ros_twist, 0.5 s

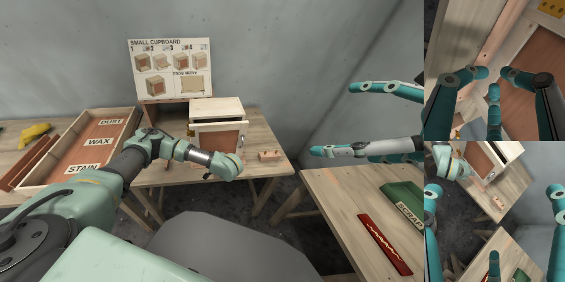R 373 -151 482, 58 46 -67, 70 -70 12, 142, tips 0 -82 147, 71 41 147, -71 41 147. L 535 132 69, 60 29 -75, -4 94 33, 20, tips 0 18 146, 16 -9 147, -16 -9 146. Base. Head 19 45. Camera 103 24 664, 66 23 -71, 32 -95 0

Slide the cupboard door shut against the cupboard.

right_twist: {linear: {x: 0.000, y: 0.000, z: 0.000}, angular: {x: 0.00, y: 0.00, z: 0.00}}
right_gripper: {position: 0.142}
right_thumb: {thumb_x: 0.000, thumb_y: 0.000, thumb_z: 0.000}
right_index: {index_x: 0.000, index_y: 0.000, index_z: 0.000}
right_middle: {middle_x: 0.000, middle_y: 0.000, middle_z: 0.000}
left_twist: {linear: {x: 0.054, y: 0.024, z: -0.042}, angular: {x: 0.00, y: 0.00, z: 0.04}}
left_gripper: {position: 0.020}
left_thumb: {thumb_x: 0.000, thumb_y: 0.000, thumb_z: 0.000}
left_index: {index_x: 0.000, index_y: 0.000, index_z: 0.000}
left_middle: {middle_x: 0.000, middle_y: 0.000, middle_z: 0.000}
cmd_vel: {linear: {x: 0.000, y: 0.000}, angular: {z: 0.000}}
head: {pan: 0.00, tilt: 0.00}
